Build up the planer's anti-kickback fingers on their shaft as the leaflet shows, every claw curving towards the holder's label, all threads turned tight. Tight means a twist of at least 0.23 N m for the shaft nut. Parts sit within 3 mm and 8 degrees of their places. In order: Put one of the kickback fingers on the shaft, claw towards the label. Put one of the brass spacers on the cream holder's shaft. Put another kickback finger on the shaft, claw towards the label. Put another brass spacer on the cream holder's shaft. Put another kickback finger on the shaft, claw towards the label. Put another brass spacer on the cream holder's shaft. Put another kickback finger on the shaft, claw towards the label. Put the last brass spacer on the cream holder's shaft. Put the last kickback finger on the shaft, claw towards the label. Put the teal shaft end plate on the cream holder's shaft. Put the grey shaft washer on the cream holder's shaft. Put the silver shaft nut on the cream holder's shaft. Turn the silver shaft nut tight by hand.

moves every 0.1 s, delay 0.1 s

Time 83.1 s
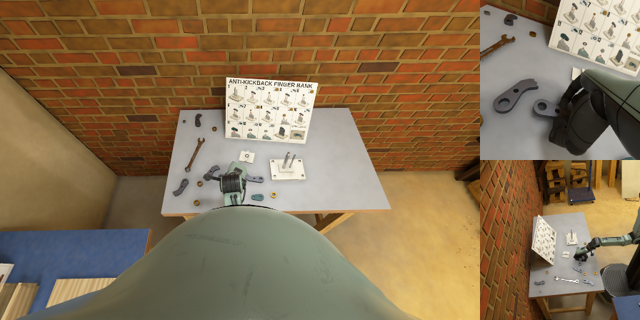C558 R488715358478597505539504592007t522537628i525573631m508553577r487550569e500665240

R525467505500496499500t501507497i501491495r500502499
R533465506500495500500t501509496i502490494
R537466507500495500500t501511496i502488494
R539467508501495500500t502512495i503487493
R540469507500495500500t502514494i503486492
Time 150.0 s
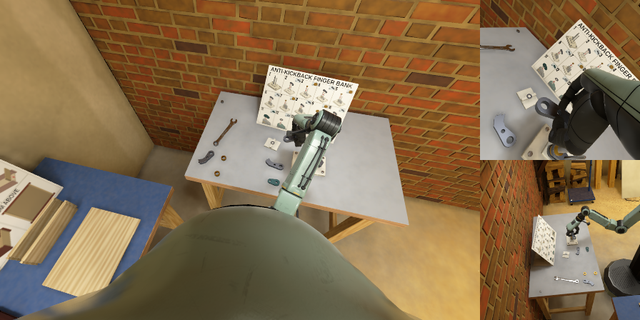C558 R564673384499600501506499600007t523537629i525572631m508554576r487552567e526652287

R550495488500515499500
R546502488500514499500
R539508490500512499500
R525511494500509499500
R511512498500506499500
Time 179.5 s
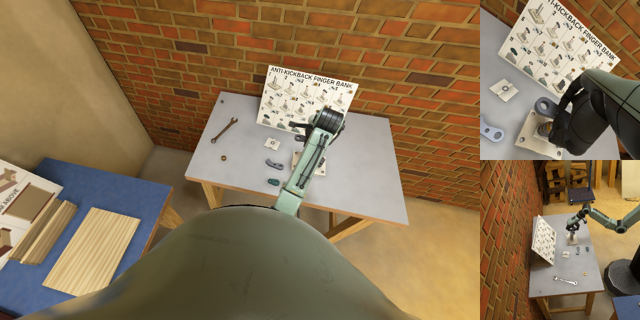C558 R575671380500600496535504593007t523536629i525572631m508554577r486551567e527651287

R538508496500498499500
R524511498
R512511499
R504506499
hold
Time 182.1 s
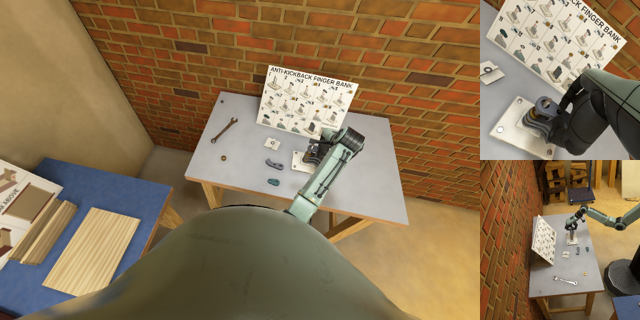C558 R587687378497600500531501595008t523536629i524572631m508555576r486552567e532652284

R500509499
R500511500
R499511500
R499509500
R500507499
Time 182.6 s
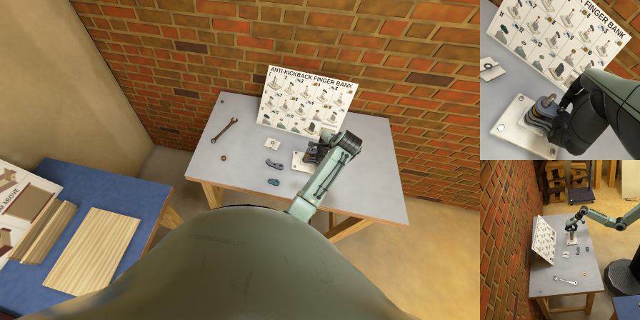C558 R587692378497600500531501595008t523536629i524572631m508555576r486552567e531652283

hold
hold
R499499500
hold
R499500500t500510495i502488493
Rt500504499i501496498
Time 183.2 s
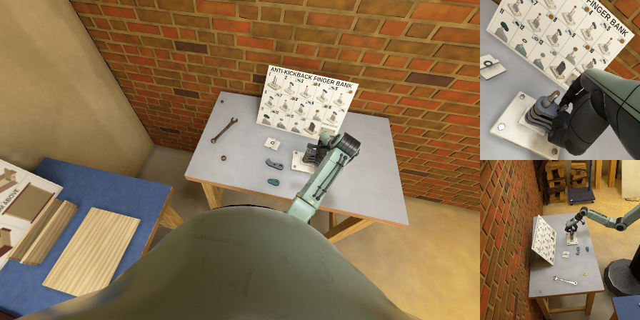C558 R587694378497600500531501595008t523536629i524572631m508555576r486552567e531652283

Rt500499500i500501500
R500498499
R500497500t501499500i500501500
Rt501498500i500501500
Rt500497500i499503500
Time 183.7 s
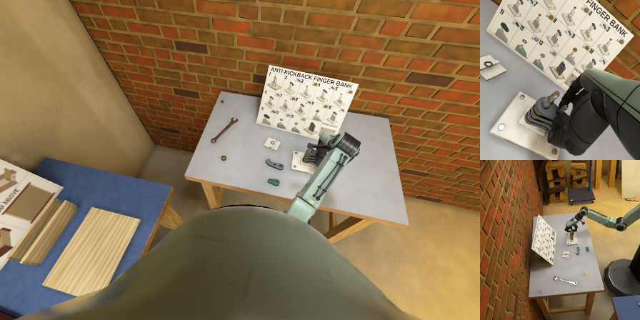C558 R587693378497600500530501595010t524535629i524573631m508555576r486552567e531652283

Rt499495500i499507500m500499504r500499503
Rt499498500m500498508r500499506
Rt499500500m500498509r500499506
Rm500499508r500499507
Rm500500506r500499506
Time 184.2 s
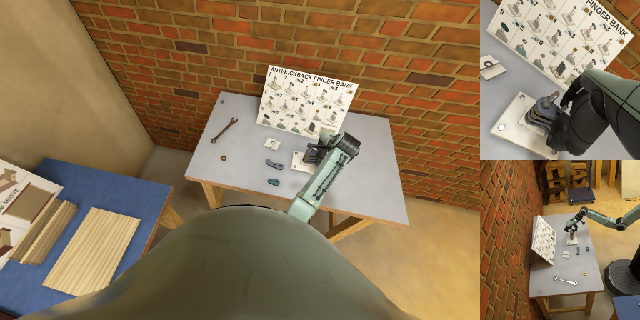C558 R587693378497600500531501595015t523532629i523580631m508552585r486550574e531652283

R501499499i500500499r500498505
hold
Rt500501500m500500501
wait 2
R499492500t500498499i500502500
R499482500
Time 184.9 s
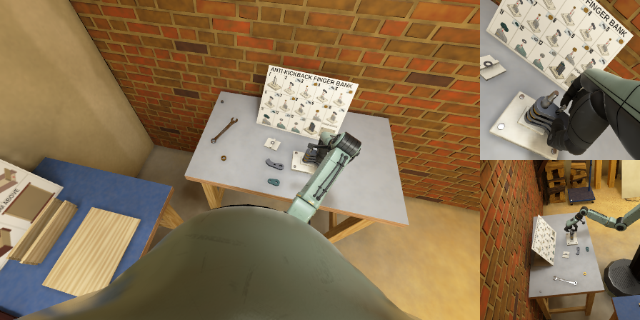C558 R588693378497600500531501595014t523533629i523580630m508552589r486548579e531652283

R500470500t500498500
R498463501
R485464502500497501500
R469471502500495502500
R457483503500494502500
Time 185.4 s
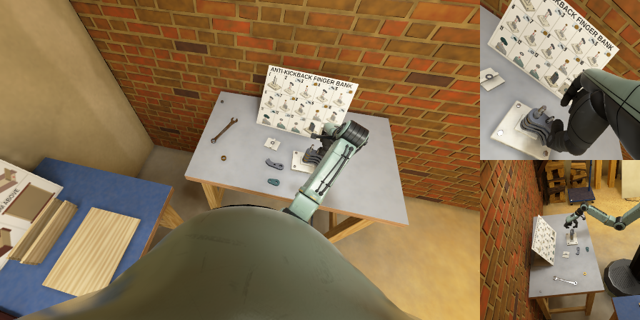C558 R583676379496600501528500596017t523531629i523582630m508552589r486548579e531651285

R448495504500493502500
R445504504500493502500
R446508504500493502500
R447511504501493502500
R448514504501493502500
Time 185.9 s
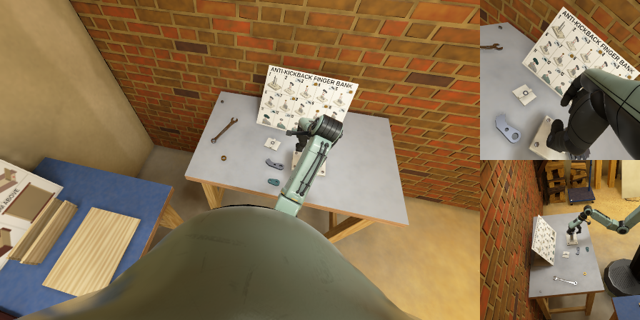C558 R558675381494600501517500599018t523531629i523582630m508552589r486548579e522655283

R448516504500493502500
R448517504500493502500
R449518504501493502500
R449520503501493502500
R450520504501493502500
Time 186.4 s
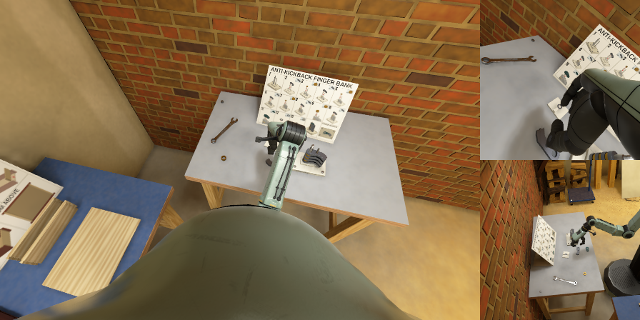C558 R526684383492600501503500600018t523531629i523582630m508552589r486548579e509660276

R450520504501493502500
R450521504500493502500
R450522504500493502500
R452523504501493502500
R455524503501493502500
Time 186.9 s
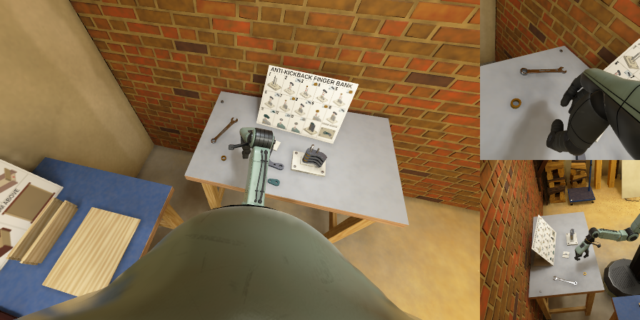C558 R501695385489599499490500600018t523531629i523582630m508552589r486548579e503661274

R462526502501494502500
R470526502501495502500
R482523502500497502500
R492517501500498501500
R498509501501499501500
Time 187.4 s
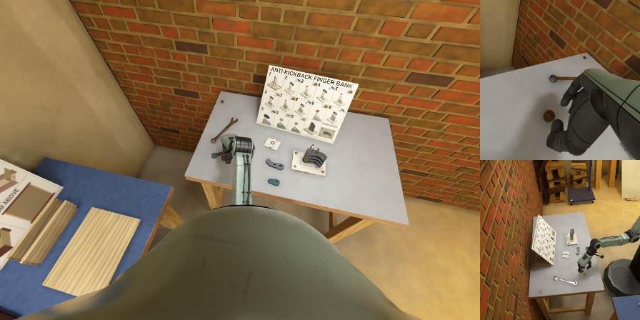C558 R482708387487599498480499598018t523531629i523582630m508552589r486548579e500661274

R500503500
hold
hold
R498505502
R495510504
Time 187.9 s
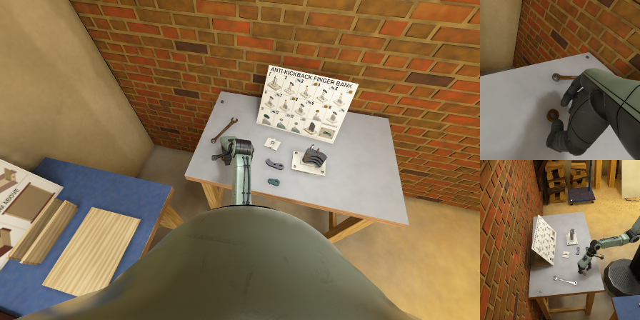C558 R481711387486599499479498598018t523531629i523582630m508552589r486548579e500661273

R495512503
R496512503
R498511501
R499509500
R500505500
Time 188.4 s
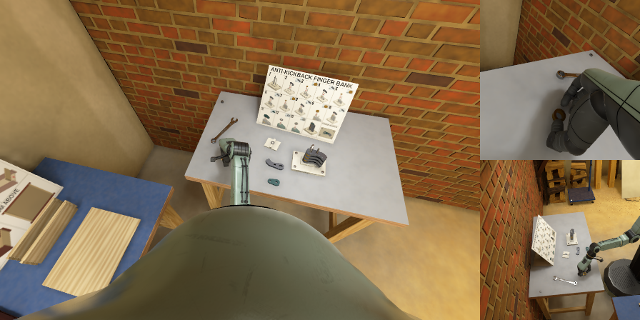C558 R479718388486599499479498598018t523531629i523582630m508552589r486548579e499661274

hold
hold
hold
R500502500t499504500i500497500
R500503500t499505500i500495500
Rt500505500
